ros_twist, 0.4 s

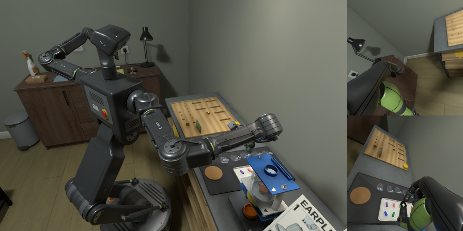R 223 -597 265, 6 4 -100, 85 52 7, 7, tips 18 29 107, 19 56 109, 7 45 64, -10 42 58, -22 41 53. L 312 482 386, 0 0 -100, -100 0 0, 96, tips 15 12 123, 21 -106 124, 4 -106 125, -13 -107 122, -28 -104 102. Base. Camera -415 -793 815, 61 57 -55, 67 -74 -3

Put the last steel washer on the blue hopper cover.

right_twist: {linear: {x: -0.052, y: -0.125, z: 0.035}, angular: {x: 0.02, y: -0.01, z: -0.22}}
right_gripper: {position: 0.000}
right_thumb: {thumb_x: 0.000, thumb_y: 0.000, thumb_z: 0.000}
right_index: {index_x: 0.000, index_y: 0.000, index_z: 0.000}
right_middle: {middle_x: 0.000, middle_y: 0.000, middle_z: 0.000}
right_ring: {ring_x: 0.000, ring_y: 0.000, ring_z: 0.000}
right_little: {little_x: 0.000, little_y: 0.000, little_z: 0.000}
left_twist: {linear: {x: 0.000, y: 0.000, z: 0.000}, angular: {x: 0.00, y: 0.00, z: 0.00}}
left_gripper: {position: 0.096}
left_thumb: {thumb_x: 0.000, thumb_y: 0.000, thumb_z: 0.000}
left_index: {index_x: 0.000, index_y: 0.000, index_z: 0.000}
left_middle: {middle_x: 0.000, middle_y: 0.000, middle_z: 0.000}
left_ring: {ring_x: 0.000, ring_y: 0.000, ring_z: 0.000}
left_little: {little_x: 0.000, little_y: 0.000, little_z: 0.000}
cmd_vel: {linear: {x: 0.000, y: 0.000}, angular: {z: 0.000}}
